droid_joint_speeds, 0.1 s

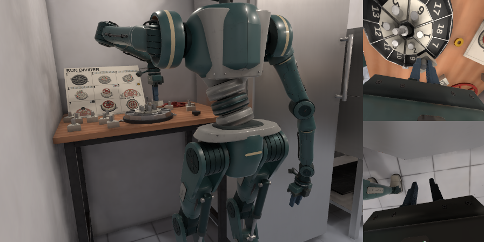R joints -9 29 -57 23 16 15 -138, 77 -428 442, 24 2 -97, 7 -100 0, 30. L joints 102 29 -115 90 -78 72 146, 498 135 969, 0 -1 -100, 100 0 0, 15. Torso joints 439. Base. Camera -743 468 1131, 91 -35 -22, -36 -93 -4

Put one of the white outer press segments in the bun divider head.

[0.00, 0.00, 0.00, 0.00, 0.00, 0.00, 0.00, 0.72, -0.03, 0.03, -0.03, 0.01, -0.02, -0.04, 0.07, 0.92, 0.000, 0.000, 0.000, 0.00]
